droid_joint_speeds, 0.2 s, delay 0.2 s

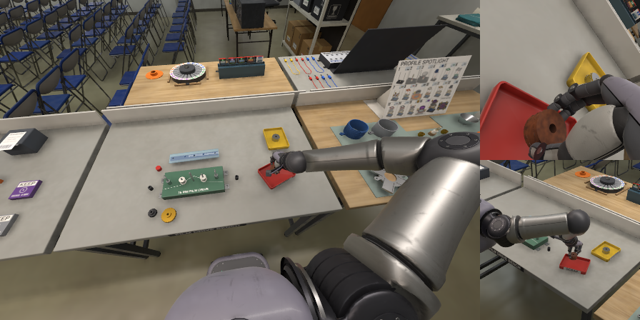R joints 126 56 22 121 36 37 -86, 470 -216 864, 0 1 -100, 100 0 0, 34, tips 13 13 105, 20 60 106, 5 60 105, -8 36 47. Torso joints 789. Base. Head -8 55. Camera 123 -17 1451, 57 -7 -82, -14 -99 -1

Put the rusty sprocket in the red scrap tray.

[0.02, 0.03, -0.02, 0.00, -0.01, -0.02, -0.02, 0.77, 0.000, 0.000, 0.000, 0.000, 0.000, 0.000, 0.000, 0.000, 0.000, 0.000, 0.000, 0.000, 0.000, 0.000, 0.000, 0.00, 0.00, 0.00]
